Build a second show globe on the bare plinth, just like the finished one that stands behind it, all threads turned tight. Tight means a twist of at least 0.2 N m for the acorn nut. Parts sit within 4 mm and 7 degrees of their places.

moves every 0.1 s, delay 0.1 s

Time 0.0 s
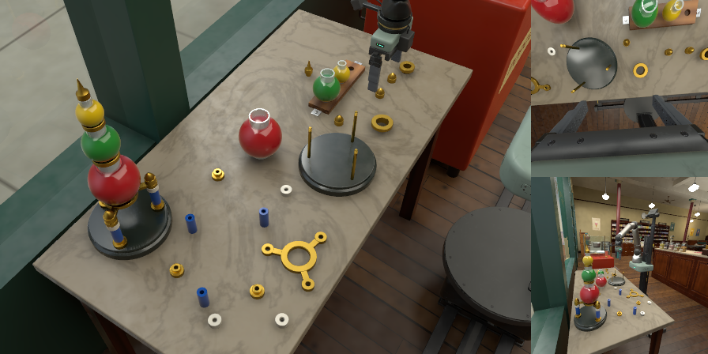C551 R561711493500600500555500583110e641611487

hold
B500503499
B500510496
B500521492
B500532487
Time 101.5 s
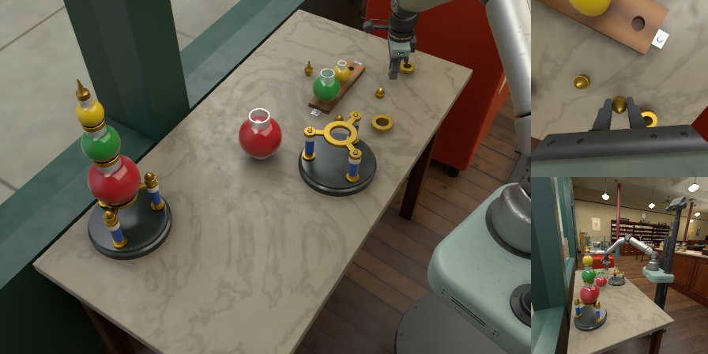C551 R583764557500600500507500600024e610652489

R484462471
R481467466
R480471463
R479474461
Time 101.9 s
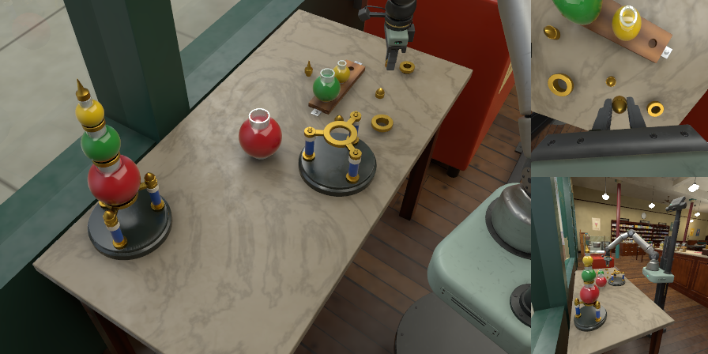C551 R576748545500600501507499600024e608637477

R478477460
R478480459
R477482458
R477484458
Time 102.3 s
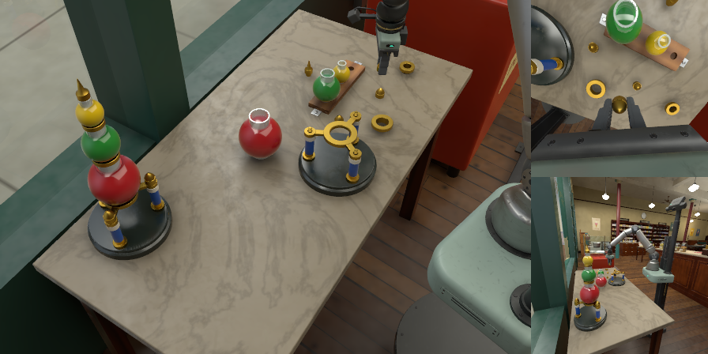C551 R567737527500600501507499600024e606626464

R476487457
R476490456
R476493456
R478499460
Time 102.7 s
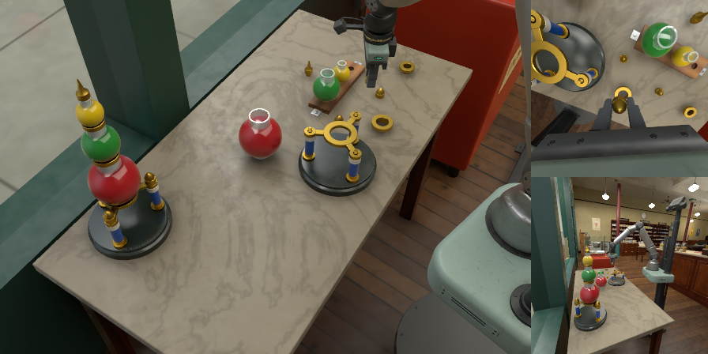C551 R556731508500600500507500600024e603619452

R481505466
R488510478
R494512489
R498510496
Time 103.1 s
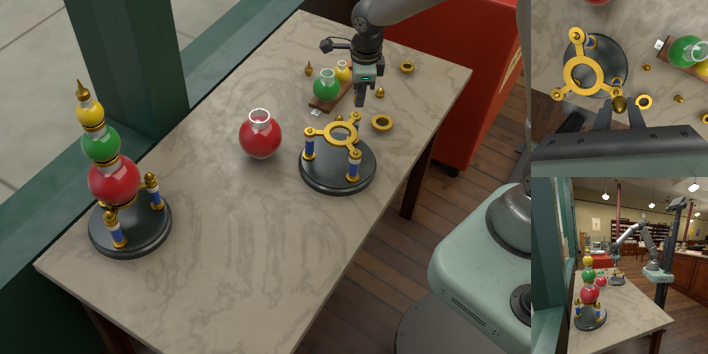C551 R548733494500600500507500600024e600617447

R499506499
R500503500
hold
hold
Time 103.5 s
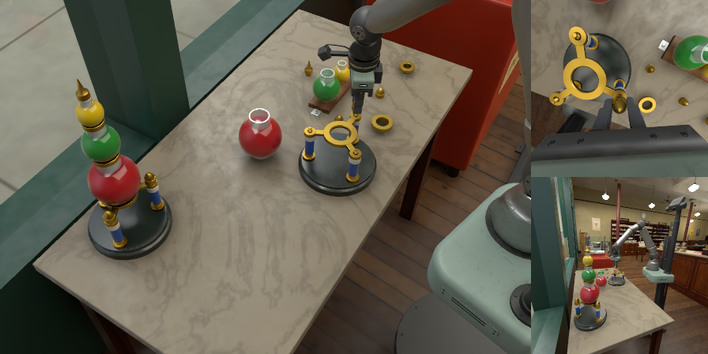C551 R548736493500600500507500600024e599618448

R500503500
R500506500
R500508500
R500508500
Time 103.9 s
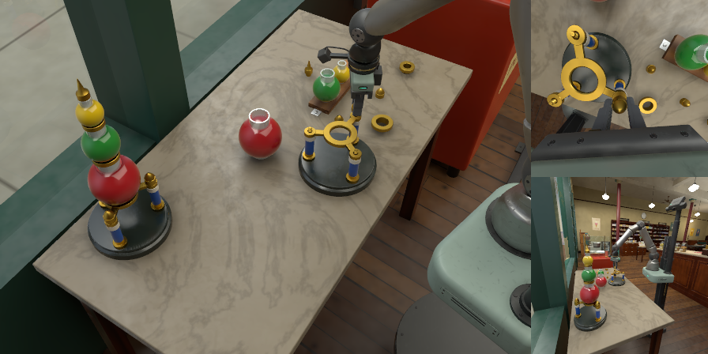C551 R548738493500600500507500600024e599619448

R500506500
R500505500
hold
hold
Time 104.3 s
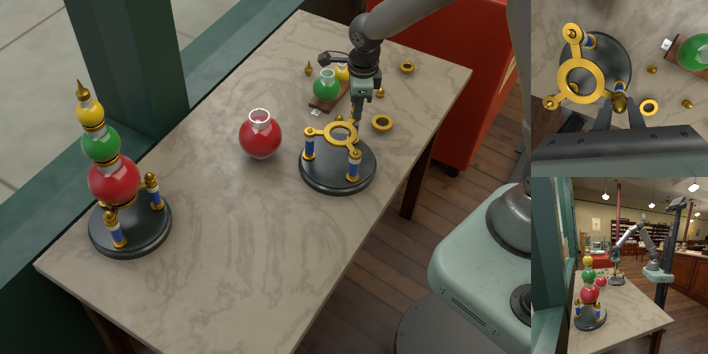C551 R548741493500600500507500600024e598620450

R500502500500522500500
R500502500500545500500
R500502500500553500500
R500501500500553500500
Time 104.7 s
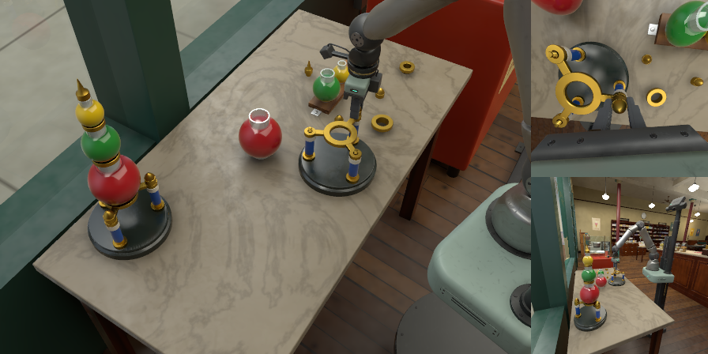C551 R548741493500600500548500588024e596619448

R500501500500553500500
R500501500500554500500
R500501500500554500500
R500501500500554500500
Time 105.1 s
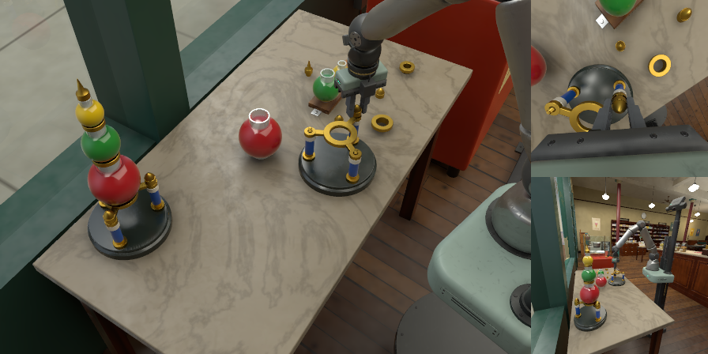C551 R548741493500600500597500526024e591619444

R500501500500554500500
R500501500500554500500
R500501500500553500500
R500501500500553500500
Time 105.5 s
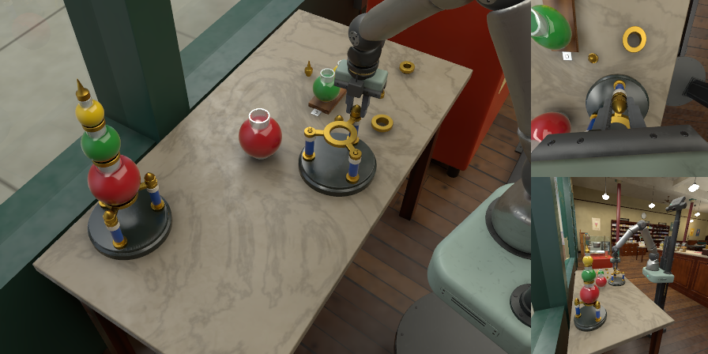C551 R548741493500600500585500447024e586620439

R500501500500554500500
R500501500500554500500
R500501500500554500500
R500501500500553500500
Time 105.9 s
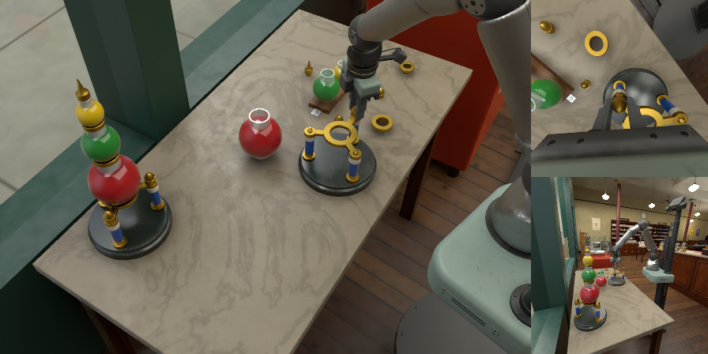C551 R548741493500600500520500402024e581621435

R500501500500553500500
R500501500500550500500
R500501500500531500500
R500501500500511500500
